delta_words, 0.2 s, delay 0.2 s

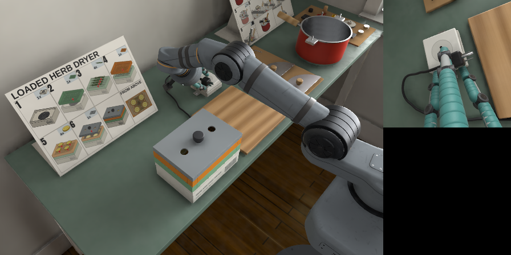R 34 818 982, 34 75 57, 92 -13 -37, 45. Base. Camera 888, 0 74 67, 100 0 0

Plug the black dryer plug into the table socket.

R right 8 up 29 near 20 tipnear 15 ccw 10 tipleft 8 close 15 B500500500
